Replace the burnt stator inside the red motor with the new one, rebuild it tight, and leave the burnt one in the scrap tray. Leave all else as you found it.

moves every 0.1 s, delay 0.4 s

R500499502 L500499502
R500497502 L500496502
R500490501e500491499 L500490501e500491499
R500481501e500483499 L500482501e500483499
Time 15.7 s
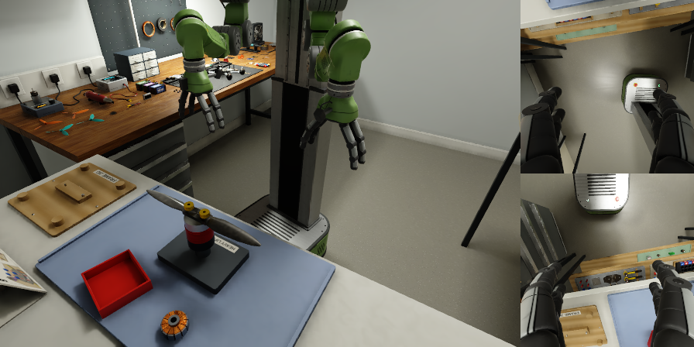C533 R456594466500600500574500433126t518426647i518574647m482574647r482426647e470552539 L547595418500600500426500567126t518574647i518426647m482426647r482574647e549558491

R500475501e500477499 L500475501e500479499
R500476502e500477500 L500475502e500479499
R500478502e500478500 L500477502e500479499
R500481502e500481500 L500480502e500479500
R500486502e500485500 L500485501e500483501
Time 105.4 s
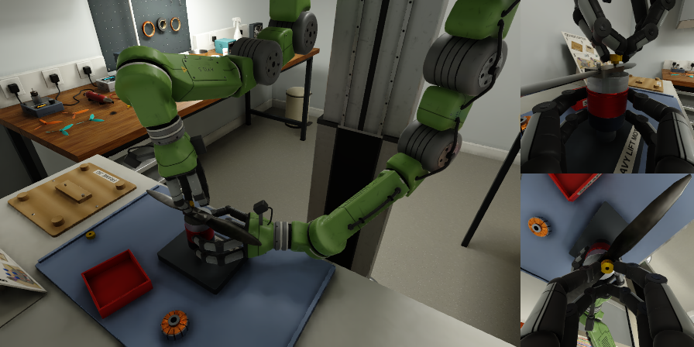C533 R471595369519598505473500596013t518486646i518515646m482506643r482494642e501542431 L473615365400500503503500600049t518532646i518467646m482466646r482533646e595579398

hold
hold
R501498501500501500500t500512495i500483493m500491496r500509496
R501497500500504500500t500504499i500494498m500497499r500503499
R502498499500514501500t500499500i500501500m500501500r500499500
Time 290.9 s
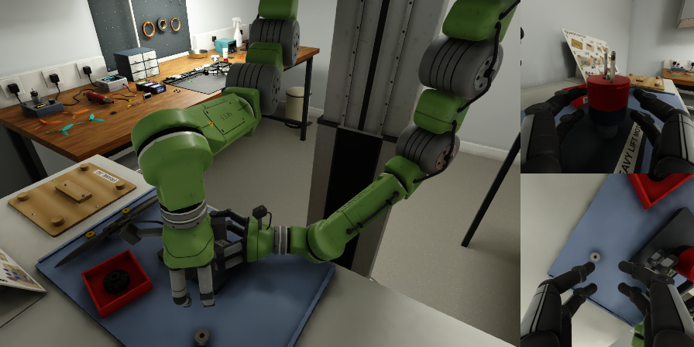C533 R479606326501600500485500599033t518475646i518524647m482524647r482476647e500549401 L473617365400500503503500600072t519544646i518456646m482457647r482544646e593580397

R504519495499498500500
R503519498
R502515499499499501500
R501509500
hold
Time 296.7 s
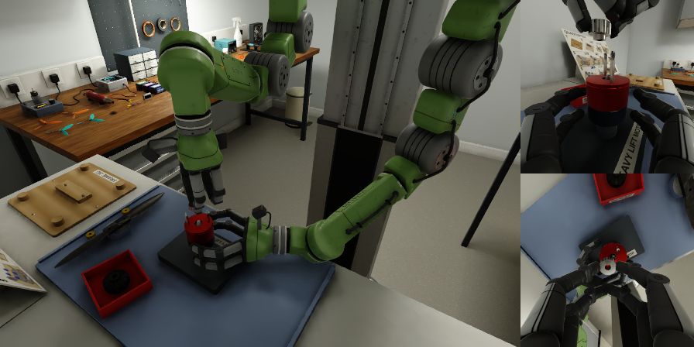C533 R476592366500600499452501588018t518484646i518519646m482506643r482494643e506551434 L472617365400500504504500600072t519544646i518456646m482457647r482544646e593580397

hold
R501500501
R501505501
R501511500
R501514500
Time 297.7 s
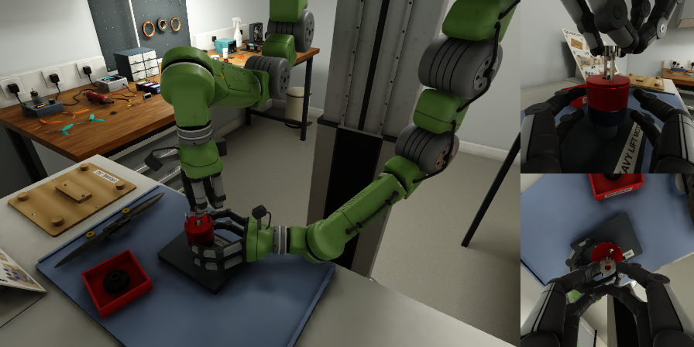C533 R475598368500600501450500587018t518484646i518519646m482506643r482494643e507554435 L472617365400500504504500600072t519544646i518456646m482457647r482544646e593580397

R501503501
hold
hold
R501501499500513500500
R502501497500527500500
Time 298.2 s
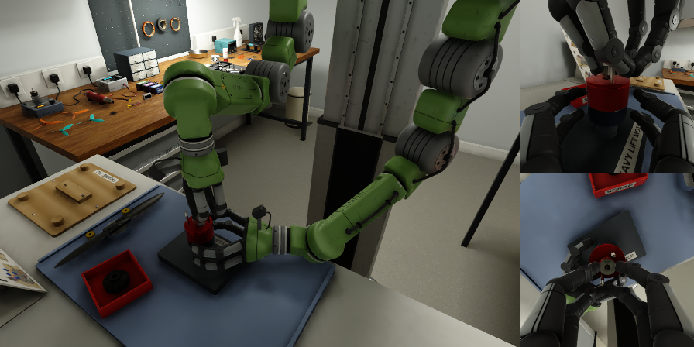C533 R476602367500600500450500587018t518484646i518518646m482506643r482494643e507556436 L472617365400500504504500600072t519544646i518456646m482457647r482544646e593580397

R502501495500541500500
R501501493500552500500
R499501493500558500500
R498501493500560500500
R496501494500560500500
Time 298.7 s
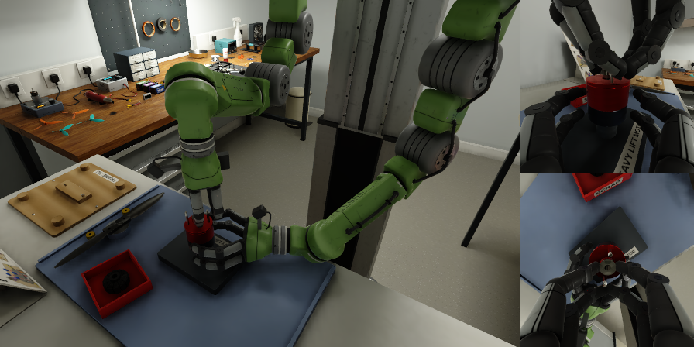C533 R476602366500600500474500597018t518484646i518518646m482506643r482494643e507557435 L472617365400500504504500600072t519544646i518456646m482457647r482544646e593580397

R495500495500559500500
R494500497500559499500
R493501498500559499500
R493501500500559500500e496503495
R493500502500559500500e497500498
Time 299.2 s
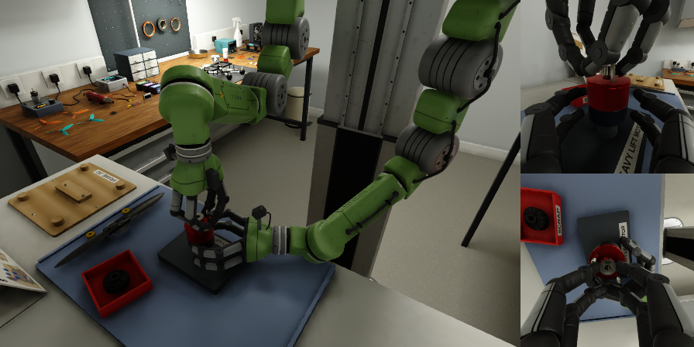C533 R475602362499600500564500576018t518484646i518518646m482506643r482494643e505561430 L472617365400500504504500600072t519544646i518456646m482457647r482544646e593580397

R493500504500560500500e497500499
R494500505500560500500e498501500
R495500507500559500500e499501502
R497500508500559500500e500500504
R499500508500559500500e502500505
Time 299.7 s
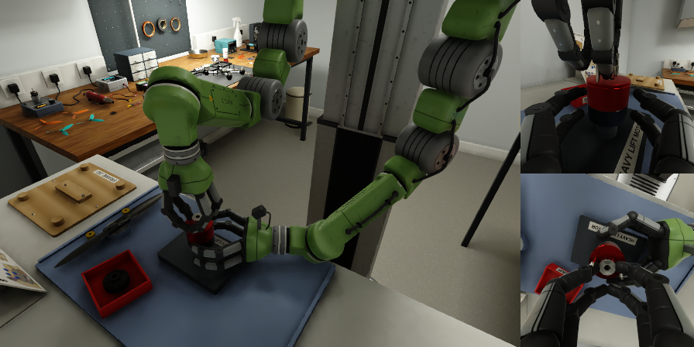C533 R470602361500600500595500468018t518484646i518518646m482506643r482494643e502563427 L472617365400500504504500600072t519544646i518456646m482457647r482544646e593579397

R500500509500559501500e503500506
R502500509500559501500e503500508 Le499500499
R504500509500559500500e504501507
R506500508500559500500e504501507
R507500507500557500500e504503506
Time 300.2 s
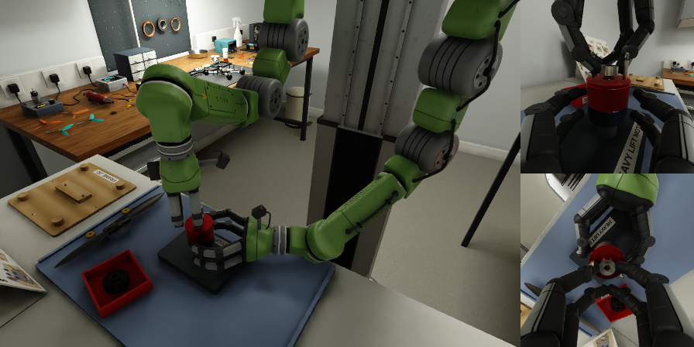C533 R467602365500600500515500401018t518484647i518518646m482506643r482494643e502563429 L472617365400500504504500600072t519544646i518456646m482457647r482544646e593579397

R506500505500547500500i499478491e503505504
R505500503500534500500e502505502
R504500501500519500500e501502501
hold
hold
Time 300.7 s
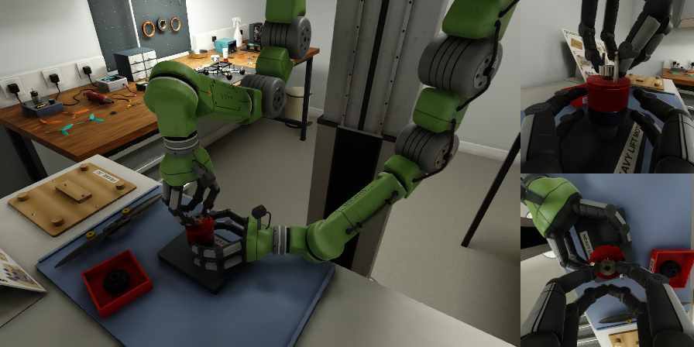C533 R469602369500600500421500439018t518484647i518518646m482506643r482494643e504564433 L472617365400500504504500600072t519544646i518456646m482457647r482544646e593579397

hold
R501500500500499501500t501509497i499488497m500495498r500505498
R500500500500496501500t500501500i500499500m500499500r500501500
R499500499500486500500t500499500i500501500m500501500r500499500
R497501498500474500500t500499500i500501500m500502500r500498500
R496500496500459500500t500498499i500502499
